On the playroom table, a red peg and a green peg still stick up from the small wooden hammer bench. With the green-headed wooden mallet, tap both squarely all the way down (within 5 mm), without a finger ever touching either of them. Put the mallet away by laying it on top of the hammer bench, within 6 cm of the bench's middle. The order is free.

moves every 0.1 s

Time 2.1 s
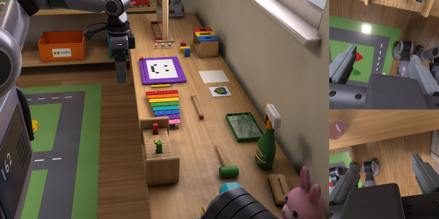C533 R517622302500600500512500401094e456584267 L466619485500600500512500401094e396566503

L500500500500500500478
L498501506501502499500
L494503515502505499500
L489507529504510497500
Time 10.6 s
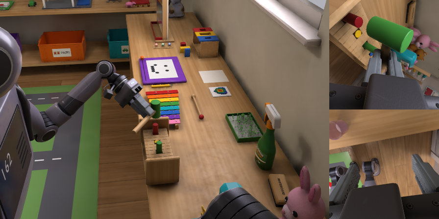C533 R517622302500600500512500401094e456584267 L487662491570558459552419473015e396669483

hold
L500500500
hold
L500500500500500500500
hold
hold
L501500499
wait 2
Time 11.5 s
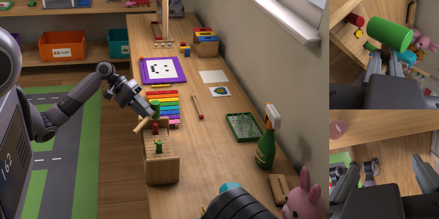C533 R517622302500600500512500401094e456584267 L487662491570559459552419473014e396669483

hold
L500501499499501500500
L500506498
L500526498
L499543499
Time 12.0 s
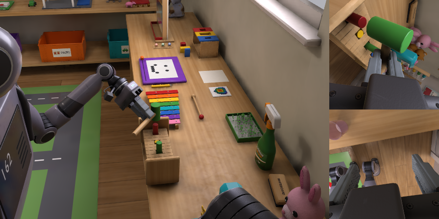C533 R517622302500600500512500401094e456584267 L488666490569558458552419473014e395670481

L499535500
L499513500
L499490501499500503500e507497504
L499478501
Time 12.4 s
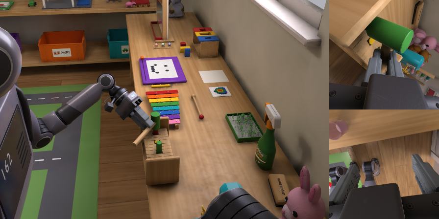C533 R517622302500600500512500401094e456584267 L487673490569558457552419474014e393672479

L500498500
L500530499
L500533499
L499513500
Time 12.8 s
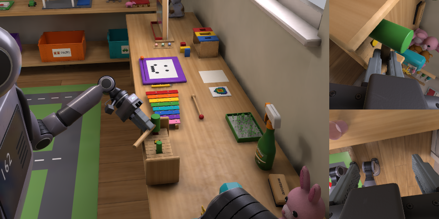C533 R517622302500600500512500401094e456584267 L487677490570557457550418473015e393673477

L499490500
L499479500
L500499501
L500531500
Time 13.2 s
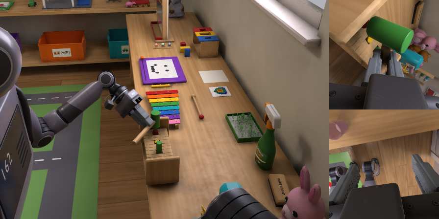C533 R517622302500600500512500401094e456584267 L487674490569559457552419473015e394672479

L500533500
L499512500
L500486500
L500465500
